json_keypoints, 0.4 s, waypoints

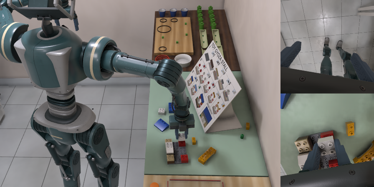R 113 -540 63, -1 -1 -100, 41 -91 1, 30. L 428 213 353, 0 0 -100, 0 -100 0, 110. Base. Camera -917 -827 1257, 69 32 -65, 38 -92 -6
{"right": {"points": [114.6, -538.4, 182.6, 103.1, -517.2, 62.3, 123.8, -563.1, 62.8]}, "left": {"points": [428.5, 213.3, 473.2, 428.4, 148.1, 353.2, 428.5, 278.1, 353.1]}, "base": [0.0, 0.0, 0.000]}

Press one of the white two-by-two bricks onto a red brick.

{"right": {"points": [111.6, -543.2, 171.5, 108.6, -533.3, 51.5, 116.7, -551.6, 51.4]}, "left": {"points": [428.7, 213.4, 473.2, 428.5, 148.3, 353.3, 428.6, 278.3, 353.2]}, "base": [-0.3, -0.2, 0.000]}
